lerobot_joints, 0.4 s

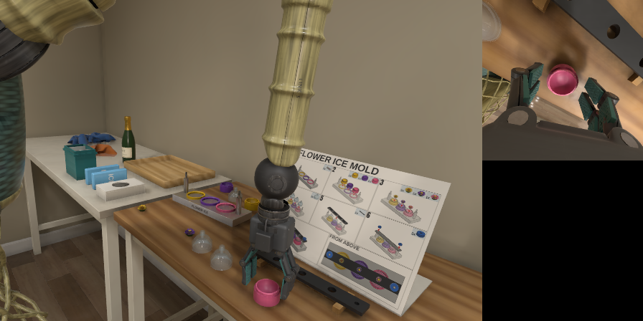R joints 135 41 -31 126 17 5 -66, 372 -571 44, 0 -1 -100, 0 -100 1, 76. Torso joints 824. Base. Camera -172 -769 451, 86 44 -25, 47 -88 6
{"j1.pos": 134.6, "j2.pos": 40.9, "j3.pos": -31.3, "j4.pos": 126.5, "j5.pos": 16.7, "j6.pos": 4.9, "j7.pos": -66.5, "grip.pos": 68, "t1.pos": 824.1, "forward.pos": 0.0, "left.pos": 0.0, "turn_left.pos": 0.0}

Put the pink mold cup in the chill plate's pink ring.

{"j1.pos": 132.6, "j2.pos": 42.1, "j3.pos": -29.8, "j4.pos": 125.5, "j5.pos": 16.4, "j6.pos": 6.0, "j7.pos": -66.3, "grip.pos": 68, "t1.pos": 824.2, "forward.pos": 0.2, "left.pos": 0.0, "turn_left.pos": 0.0}
